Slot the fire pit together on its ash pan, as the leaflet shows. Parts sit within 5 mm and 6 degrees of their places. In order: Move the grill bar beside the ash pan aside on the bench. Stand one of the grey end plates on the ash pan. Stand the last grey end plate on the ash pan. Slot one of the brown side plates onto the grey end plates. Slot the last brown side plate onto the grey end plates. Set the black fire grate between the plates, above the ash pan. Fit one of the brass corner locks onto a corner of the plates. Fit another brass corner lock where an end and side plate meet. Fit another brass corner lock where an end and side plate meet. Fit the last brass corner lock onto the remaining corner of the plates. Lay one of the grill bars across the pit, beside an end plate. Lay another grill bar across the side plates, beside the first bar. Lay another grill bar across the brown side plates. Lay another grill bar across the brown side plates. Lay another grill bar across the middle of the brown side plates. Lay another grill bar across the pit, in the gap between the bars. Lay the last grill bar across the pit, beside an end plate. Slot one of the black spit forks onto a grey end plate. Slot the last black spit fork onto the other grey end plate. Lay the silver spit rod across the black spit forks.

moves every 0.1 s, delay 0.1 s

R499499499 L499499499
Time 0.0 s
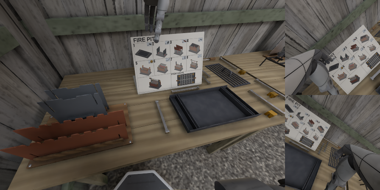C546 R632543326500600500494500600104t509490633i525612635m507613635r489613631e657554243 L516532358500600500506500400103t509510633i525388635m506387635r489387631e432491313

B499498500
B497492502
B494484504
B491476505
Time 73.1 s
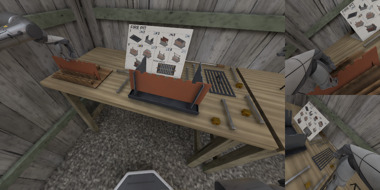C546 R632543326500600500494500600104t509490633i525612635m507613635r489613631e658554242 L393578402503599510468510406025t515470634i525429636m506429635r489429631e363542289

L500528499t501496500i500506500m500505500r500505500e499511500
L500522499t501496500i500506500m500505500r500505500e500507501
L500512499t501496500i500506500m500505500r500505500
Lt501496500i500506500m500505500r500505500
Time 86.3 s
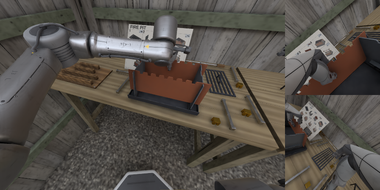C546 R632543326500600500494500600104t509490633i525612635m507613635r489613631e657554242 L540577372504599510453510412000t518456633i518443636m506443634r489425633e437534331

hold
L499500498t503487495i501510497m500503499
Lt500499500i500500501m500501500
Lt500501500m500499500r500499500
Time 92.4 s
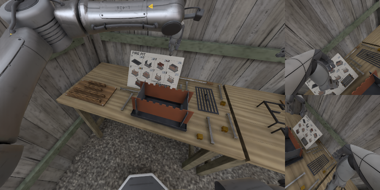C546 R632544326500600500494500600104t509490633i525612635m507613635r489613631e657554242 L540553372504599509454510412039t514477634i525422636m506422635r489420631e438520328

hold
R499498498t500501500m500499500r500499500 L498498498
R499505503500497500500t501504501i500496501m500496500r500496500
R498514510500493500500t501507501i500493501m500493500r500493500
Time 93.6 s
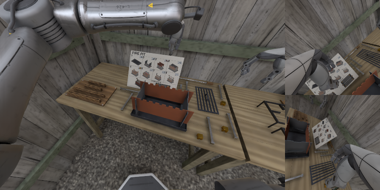C546 R631575348500600498450501587055t513515634i525586635m506586635r489586631e657558247 L540553372504599509454510412039t514477634i525422636m506422635r489420631e438520328

R498543530501482500500t501508500i500495500m500495500r500495500
R498544530501482500500t500502500i500496500m500496500r500496500
R497544530501481500500t500502500
R497543531502481500500t500502500i500498500
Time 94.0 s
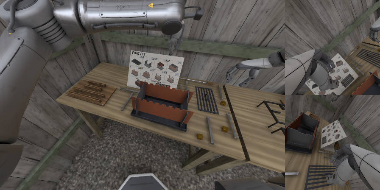C546 R631595361500600499429501570039t514523634i525578635m506578635r489578631e655563259 L540553372504599509454510412039t514477634i525422636m506422635r489420631e438519327

R497542531501482500500t500499500i501500500
R496543530501482500500t500501500i500499500
R496543530501481499500
R497544529501482499500
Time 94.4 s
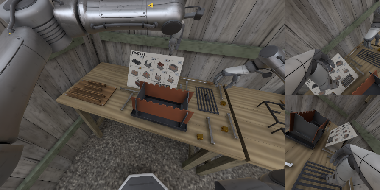C546 R630614375499600499412499548037t514524634i525577635m506577635r489577631e647576278 L540553372504599509454510412039t514477634i525422636m506422635r489420631e438519327

R497543524501485499500
R497542518501489499500
R498535510501493499500i500501500
R499527503500497499500
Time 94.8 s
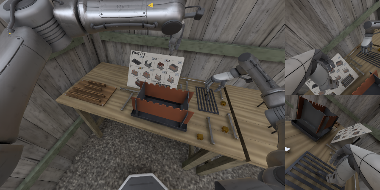C546 R629633385499600500404499529036t514524634i525576635m506577635r489577631e635583295 L540553372504599509454510412039t514477634i525422636m506422635r489420631e438519327

R500515499
hold
hold
R499498498
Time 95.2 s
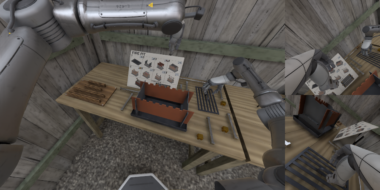C546 R630639385500600500404500527036t514524634i525577635m506577635r489577631e631586298 L540553372504599509454510412039t514477634i525422636m506422635r489420631e438519327

hold
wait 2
R498497497
hold
R498497498
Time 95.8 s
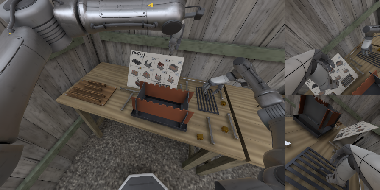C546 R629639385500600500404500527036t514524634i525577635m506577635r489577631e632586298 L540553372504599509454510412039t514477634i525422636m506422635r489420631e438519327

hold
hold
hold
Re502490503
Re505482503
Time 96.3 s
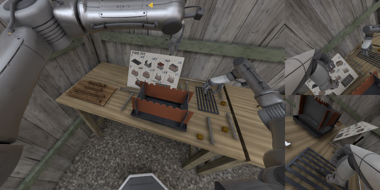C546 R629638385500600500404500527036t514524634i525577635m506577635r489577631e632586298 L540553372504599509454510412039t514477634i525422636m506422635r489420631e438519327

Re506476504
Re504476505
R499498498e502478506
Re500479507
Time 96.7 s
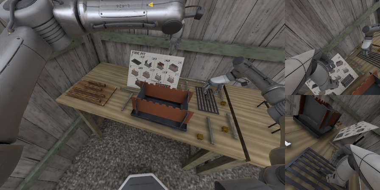C546 R629638385500600500404500527036t514524634i525577635m506577635r489577631e636577297 L540552372504599509454510412039t514477634i525422636m506422635r489420631e438519327

Re499479507
Re497480509
Re495482511
Re494485511
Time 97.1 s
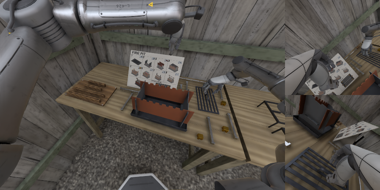C546 R629638385500600500404500528036t514524634i525577635m506577635r489577631e637567299 L540552372504600509454510412039t514477634i525422636m506422635r489420631e438519327

hold
hold
hold
R501512499t500501500i500499500m500498500r500498500
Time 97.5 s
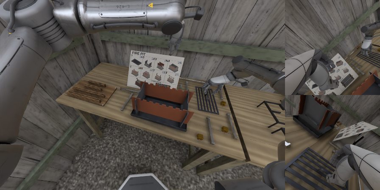C546 R629638385500600500404500528036t514524634i525577635m506577635r489577631e636563300 L540553372504599509454510412039t514477634i525422636m506422635r489420631e438519327

R502524500t501505500i500495500m500495500r500495500
R500527499m500495500r500495500
R499522499t501504500i500495500m500495500r500495500
R499513498t501504500i500495500m500495500r500495500
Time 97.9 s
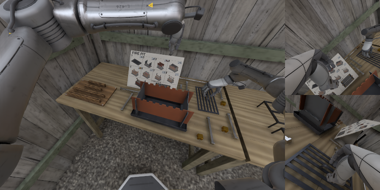C546 R630646385500600500404500527028t515528634i525573635m506573635r489573631e634568303 L540553372504599509454510412039t514477634i525422636m506422635r489420631e438519327

Ri500495500m500495500r500495500
Rt501504500i500495500m500495500r500495500
Rt501504500i500495500m500495500r500495500
Ri500495500m500495500r500495500
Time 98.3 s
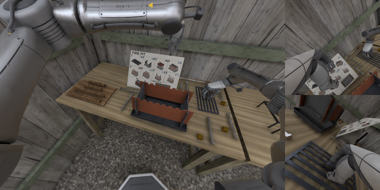C546 R630650385500600500404500527018t516532634i525567635m506567635r489567631e633570303 L540553372504599509454510412039t514477634i525422636m506422635r489420631e438519327

Rt501504500i500495500m500495500r500495500
Rt501504500i500495500m500495500r500495500
Rt501504500i500495500m500495500r500495500
Rt501504500i500495500m500495500r500500499
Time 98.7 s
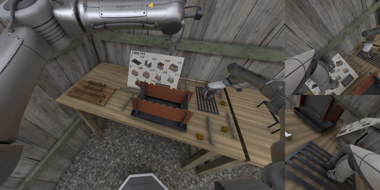C546 R630650385500600500404500527007t516537634i525561636m506560636r489561632e633570303 L540553372504599509454510412039t514477634i525422636m506422635r489420631e438519327

Rt501504501i500495500r500501499
hold
Rt501505500
R499493498t500504498i499497498m500498499
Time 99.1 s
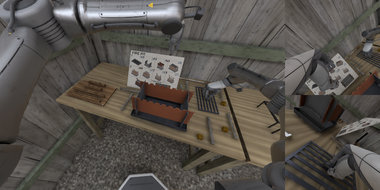C546 R630650385500600500404500527000t517542635i525556636m506555636r489562631e633570303 L540553372504599509454510412039t514477634i525422636m506422635r489420631e438519327

R499489498t501512495i498491497m500496498r500498499
R499487499t502523490i497485494m500493497r500497499
R498486499t503530486i495481491m499492496r500496499
Rt503529486
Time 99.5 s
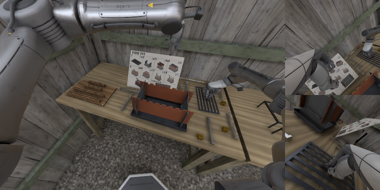C546 R630648385500600500404500528000t517543634i526556636m507553635r489561631e633569302 L540553372504600509453510412039t514477634i525422636m506422635r489420631e438519327

R498490498t504530485i493484492r500495498
Rt504530486i493486494r500493497
Rt503529486i492485493
Rt506528487i494483492r500507500
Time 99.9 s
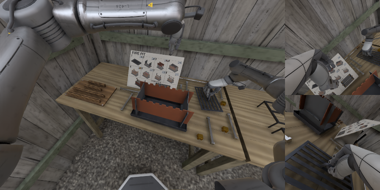C546 R630646385500600500404500527000t518545633i527554635m505552634r489562631e634568302 L540553372504599509454510412039t514477634i525422636m506422635r489420631e438519327

Rt506527487i494481491r501506499
Rr501506499
Ri496482492r501506499
Rr500508500
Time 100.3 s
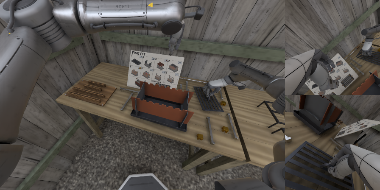C546 R630646385500600500404500527000t518545633i524555636m505553635r490567630e634568302 L540553372504600509454510412039t514477634i525422636m506422635r489420631e438519327

Rr499510502
hold
hold
hold
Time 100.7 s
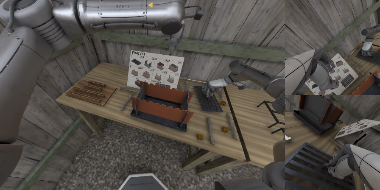C546 R630646385500600500404500528000t518546633i526555636m505553635r489577632e634568302 L540553372504600509454510412039t514477634i525422636m506422635r489420631e438519327

hold
hold
R498484498e499494502 L487501495500499500500
R498471498e502486500 L475503492
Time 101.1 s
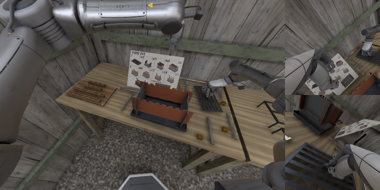C546 R630646385500600500404500528000t518546633i526555636m505552635r489578632e634568302 L540553372504600509454510412039t514477634i525422636m506422635r489420631e438519327

R498456498e504479497 L461504489499498500500
R498447498e504476497 L452505487499498500500
R498442497e503474498 L448507485499497500500
R496441497500499500500 L447508485499497501500
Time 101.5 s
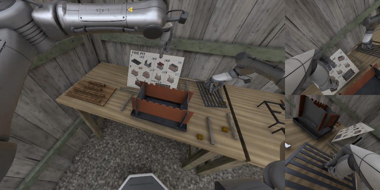C546 R630630385500600500404500528000t518546633i526555636m505552635r489578632e637558299 L526555368504600509456510411039t514477634i525422636m506422635r489420631e424520325

R489442495500496500500 L446508486498497501500
R480447492500492500500 L445509486498497501500
R467457488500488500500 L444508485
R456470485500484500500e497489503 L444507485499498501500e455505475
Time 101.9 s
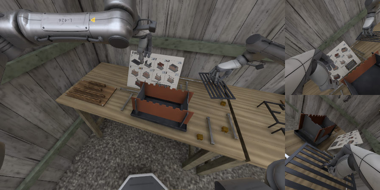C546 R626608384500600500402500522000t518546633i526555636m505552634r489578632e640548296 L504559363503600508460508409039t514477634i525422636m506422635r489420631e403524319

R451481483500481500500e495493506 L445507485498497501500e457504472
R450487482500480501500e493498509 L445508485498497501500e458505469
R450490482499480501500e492500511 L446508486498497500500e459506466
R450491483499481501500e490501514 L446508486498497500500e461506463
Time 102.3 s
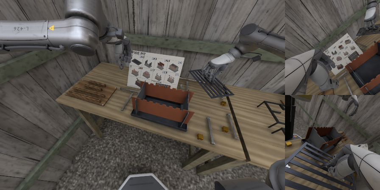C546 R607599378501600501400501496000t518546633i526555636m505552635r489578632e640544296 L481562357502600507463507407039t514477634i525422636m506422635r489420631e383526307

R450491483500481500500e489501516 L446508485499497501500e463504459
R450490482500481500500e487502518 L446508485499497501500
R450489482500480501500e485501519 L446508485499497501500
R450490482500480501500e483502521 L445508485499497501500
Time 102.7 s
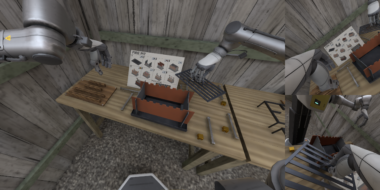C546 R586597371501600501405501468000t518546633i526555636m505552634r489578632e637543300 L458566352502600505467505406039t514477634i525422636m506422635r489420631e367527288

R450490482500481500500e480502524 L446508485498497500500
R450490482499481500500e477501525 L446508485498497500500
R451490483499481501500e474502527 L446508486499497501500
R452490483500481501500e473503526 L446508486499497501500
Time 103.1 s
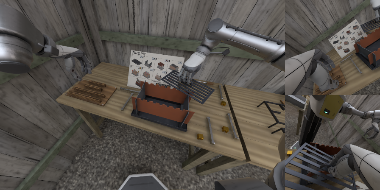C546 R565594364501600500419501442000t518546633i526555636m505552634r489578632e630544309 L435570346501600503471503404039t514477634i525422636m506422635r489420631e356527265

R451490482500481500500e470502526 L447508486499497500500
R452492482500481500500e467501526 L447507485499497500500
R456500484500482501500e468506524 L447508485
R464510487500485501500e471511521 L448508486499497501500
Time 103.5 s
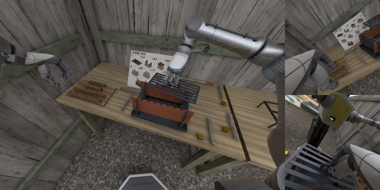C546 R544591358501600500439501421000t518546633i526555636m505552634r489578632e618544320 L412574341501600502475502403039t514477634i525422636m506422635r489420631e352524243

R478517491500491501500e481512513 L451507487499497501500e503494470
R493519496e492512506 L456507488499497501500
R501511498e498507502 L466504490
R502501498500500500500e498501501 L477501492
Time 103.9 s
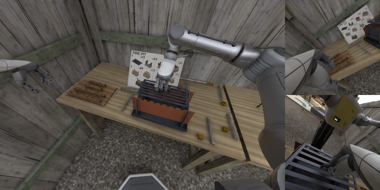C546 R534599354500600500451500413000t518546633i526555636m505552634r489578632e611550325 L391578336501600500479501402039t514477634i525422636m506422635r489420631e354520228

R502497498500500500500e498500501 L488501494500499500500
Re499500500 L496500497
hold
hold
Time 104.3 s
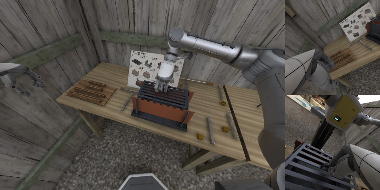C546 R534599354500600500451500413000t518546633i526555636m505552634r489578632e611550325 L384579334501600500480500402039t514477634i525422636m506422635r489420631e355520224

hold
hold
R502498498 L502498498
R503498498 L503498498
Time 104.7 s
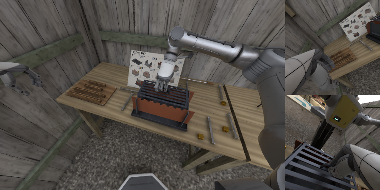C546 R534599354500600500451500413000t518546633i526555636m505552634r489578632e611549325 L384579334500600500480500402039t514477634i525422636m506422635r489420631e355520224

L503498498
hold
hold
R501497499
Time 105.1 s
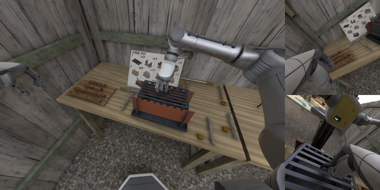C546 R534600354500600500451500413000t518546633i526555636m505552634r489578632e611550325 L384578334500600500480500402039t514477634i525422636m506422635r489420631e355520224

R503501500499501498500
R504505500499501497500
R503509499
R502510499
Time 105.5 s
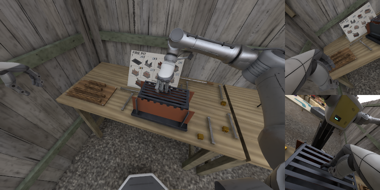C546 R535601354502600499451500413000t518546633i526555636m505552634r489578632e611550325 L384578334500600500480500402039t514477634i525422636m506422635r489420631e355520224

R501510498500500500500
R501509498
R501505498
hold
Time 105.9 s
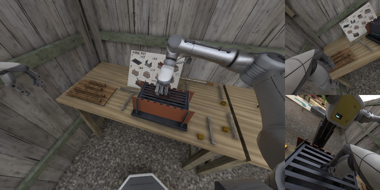C546 R536607354503600499450500413000t518546633i526555636m505552634r489578632e611553325 L384578334500600500480500402039t514477634i525422636m506422635r489420631e355520224

hold
hold
hold
hold
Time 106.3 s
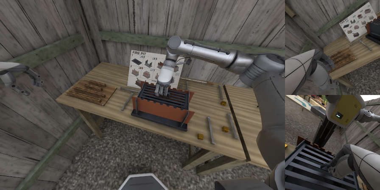C546 R536608354503600499450500413000t518546633i526555636m505552634r489578632e611554325 L384578334500600500480500402039t514477634i525422636m506422635r489420631e355520224

R500497500
hold
hold
R501496498
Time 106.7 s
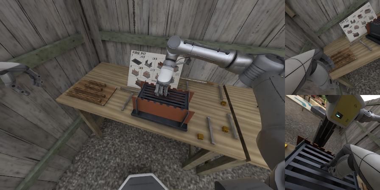C546 R535608355503600499450500413000t518546633i526555636m505552634r489578632e610554325 L384578334500600500480500402039t514477634i525422636m506422635r489420631e355520224

hold
R501498498
R501506499e498504501
R501515499e496507502
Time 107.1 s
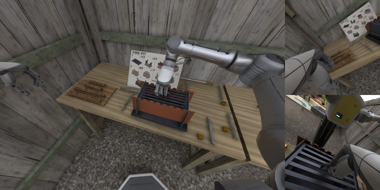C546 R535608355503600499450500413000t518546633i526555636m505552634r489578632e611554325 L384578334500600500480500402039t514477634i525422636m506422635r489420631e355520224

R501523499e497513501
R501527499e497515501
R501527499e496516501
R501526498e497517500
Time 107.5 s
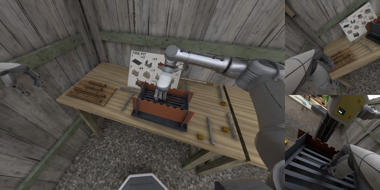C546 R535618355503600498451500413000t518546633i526555636m505552634r489578632e610559325 L384579334500600500480500402039t514477634i525422636m506422635r489420631e355520224

R501522498e497513500
R502518498e496511501
R501508499e497505501
Re498501501
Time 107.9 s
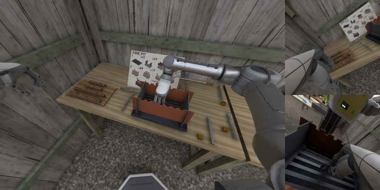C546 R536629355503600498450500413000t518546633i526555636m505552634r489578632e609565325 L384579334500600500480500402039t514477634i525422636m506422635r489420631e355520224

hold
hold
R501501499t504519491i496486494m500496498
Rt501506497i499496498m500499499
Rt500499500i500501500m500501500
